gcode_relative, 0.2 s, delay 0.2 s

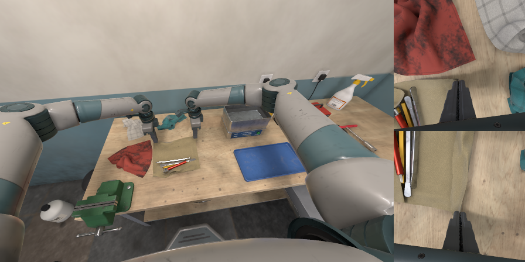R 647 -72 954, -3 -1 -100, 100 1 -3, 2. L 646 167 953, -3 0 -100, 100 1 -3, 2. Base. Head -8 48. Camera 136 -10 1577, 66 -9 -75, -14 -99 0

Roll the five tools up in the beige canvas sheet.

T1 G91 G1 X1.8 Y-0.8 Z-4.2 A0.0 B-0.3 C0.3 S2.5
T2 G91 G1 X2.8 Y0.2 Z-4.6 A0.0 B0.0 C0.0 S4.1
